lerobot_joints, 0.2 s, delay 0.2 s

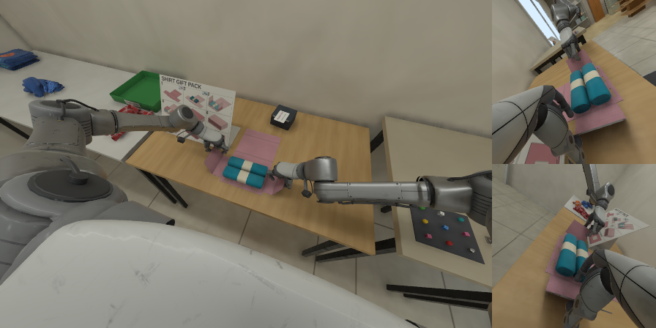R joints 64 42 -103 114 28 -26 41, 481 14 60, 1 5 -100, 24 97 5, 24, tips 15 22 122, 17 77 123, 7 47 80, -10 43 71. L joints 38 71 -72 83 -47 41 90, 535 335 60, 1 -5 -100, -25 97 -5, 24, tips 15 -23 122, 17 -78 123, 7 -47 80, -10 -43 72. Torso joints 819. Base. Head 21 56. Camera 122 27 705, 52 20 -83, 36 -93 0
{"right_j1.pos": 64.1, "right_j2.pos": 42.2, "right_j3.pos": -103.0, "right_j4.pos": 114.0, "right_j5.pos": 27.8, "right_j6.pos": -26.4, "right_j7.pos": 41.0, "right_grip.pos": 23, "right_thumb_x.pos": 15.0, "right_thumb_y.pos": 22.4, "right_thumb_z.pos": 122.5, "right_index_x.pos": 17.1, "right_index_y.pos": 77.4, "right_index_z.pos": 123.4, "right_middle_x.pos": 6.6, "right_middle_y.pos": 47.4, "right_middle_z.pos": 80.3, "right_ring_x.pos": -10.2, "right_ring_y.pos": 43.3, "right_ring_z.pos": 71.3, "left_j1.pos": 38.5, "left_j2.pos": 70.8, "left_j3.pos": -72.4, "left_j4.pos": 83.0, "left_j5.pos": -47.4, "left_j6.pos": 40.8, "left_j7.pos": 89.7, "left_grip.pos": 23, "left_thumb_x.pos": 15.1, "left_thumb_y.pos": -22.6, "left_thumb_z.pos": 122.2, "left_index_x.pos": 17.2, "left_index_y.pos": -78.0, "left_index_z.pos": 123.2, "left_middle_x.pos": 6.8, "left_middle_y.pos": -47.1, "left_middle_z.pos": 80.1, "left_ring_x.pos": -10.5, "left_ring_y.pos": -43.4, "left_ring_z.pos": 71.6, "t1.pos": 819.4, "forward.pos": 0.0, "left.pos": 0.0, "turn_left.pos": 0.0, "pan.pos": 20.9, "tilt.pos": 56.1}

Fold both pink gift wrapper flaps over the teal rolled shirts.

{"right_j1.pos": 64.1, "right_j2.pos": 42.2, "right_j3.pos": -103.0, "right_j4.pos": 114.0, "right_j5.pos": 27.8, "right_j6.pos": -26.4, "right_j7.pos": 41.0, "right_grip.pos": 18, "right_thumb_x.pos": 15.3, "right_thumb_y.pos": 23.3, "right_thumb_z.pos": 121.5, "right_index_x.pos": 18.1, "right_index_y.pos": 69.5, "right_index_z.pos": 123.4, "right_middle_x.pos": 6.6, "right_middle_y.pos": 47.2, "right_middle_z.pos": 80.6, "right_ring_x.pos": -10.2, "right_ring_y.pos": 43.3, "right_ring_z.pos": 71.4, "left_j1.pos": 38.5, "left_j2.pos": 70.8, "left_j3.pos": -72.5, "left_j4.pos": 83.0, "left_j5.pos": -47.4, "left_j6.pos": 40.8, "left_j7.pos": 89.7, "left_grip.pos": 19, "left_thumb_x.pos": 15.3, "left_thumb_y.pos": -23.1, "left_thumb_z.pos": 122.2, "left_index_x.pos": 18.2, "left_index_y.pos": -71.4, "left_index_z.pos": 123.2, "left_middle_x.pos": 6.8, "left_middle_y.pos": -47.2, "left_middle_z.pos": 79.5, "left_ring_x.pos": -10.5, "left_ring_y.pos": -43.2, "left_ring_z.pos": 72.1, "t1.pos": 819.5, "forward.pos": -0.1, "left.pos": -0.2, "turn_left.pos": 0.0, "pan.pos": 20.9, "tilt.pos": 56.1}
